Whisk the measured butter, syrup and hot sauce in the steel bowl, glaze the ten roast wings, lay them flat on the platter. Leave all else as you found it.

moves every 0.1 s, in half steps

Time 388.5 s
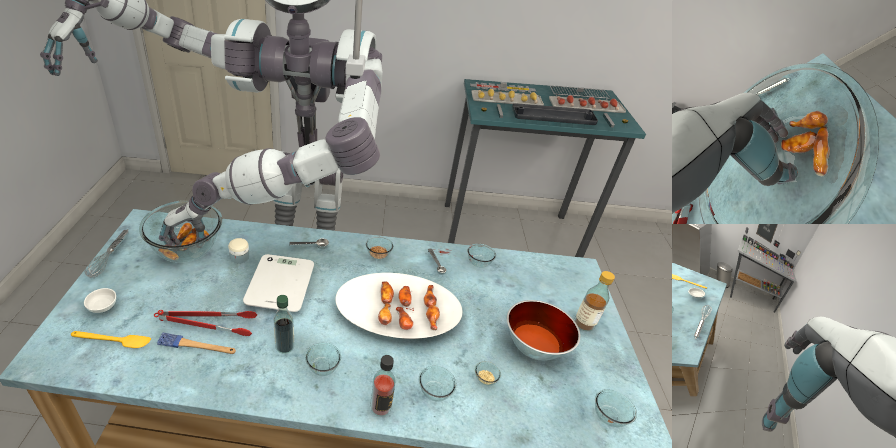C537 R289650664500600500446500416119t521486652i530630654m506630655e351656768 L392753555502600500600498499054t521479653i530405655m506405654e520652534

L500514500
hold
hold
Lm500499500
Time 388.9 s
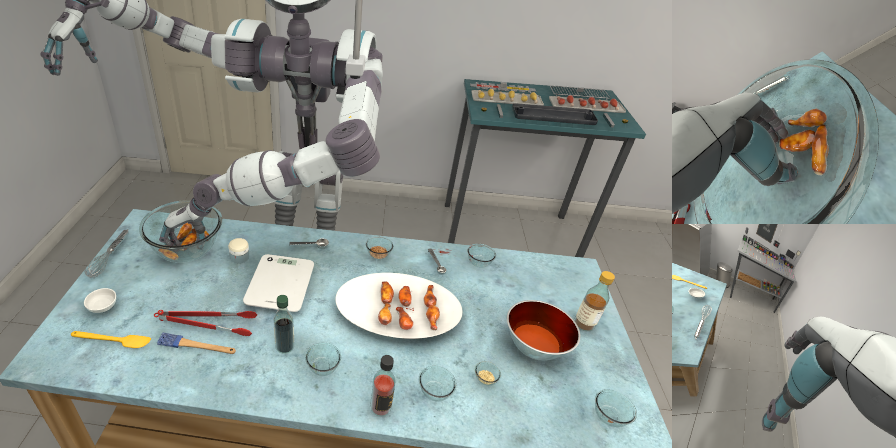C537 R290650664500600500446500416119t521486652i530630654m506630655e351656768 L392754555502600500600498499054t521479653i530405655m506405654e520653535

hold
hold
hold
L500508500
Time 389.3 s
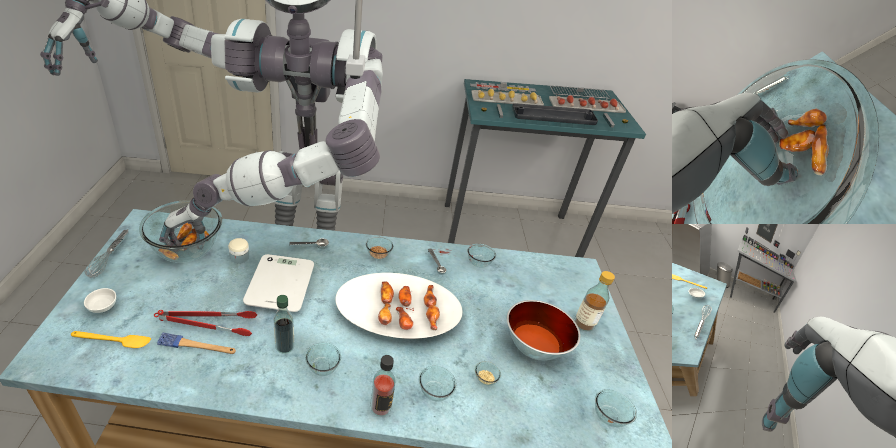C537 R290650664500600500446500416119t521486652i530630654m506630655e351656768 L392754555502600500600498499054t521479653i530405655m506405654e520653535

L498512500500502500500
L499512508500508502500
L498510516500518502500
L499510522500524502500m500499501
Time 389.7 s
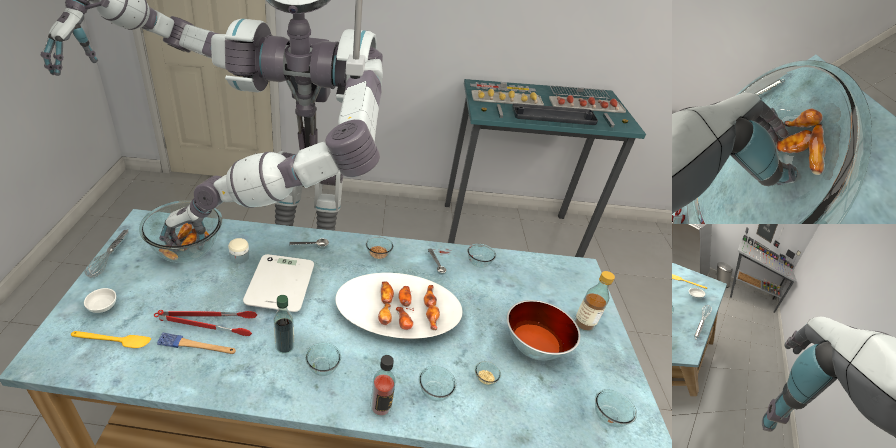C537 R290650664500600500446500416119t521486652i530630654m506630655e351656768 L392755556500600500600500491054t520480653i530406654m506405654e520654535

L501510524500528502500i500499501m500499501
L503510524502526502500e494496501
L505510520502520502500t503499500i500499500e496500501
L504510512502512502500i501499500m500499500e500504500
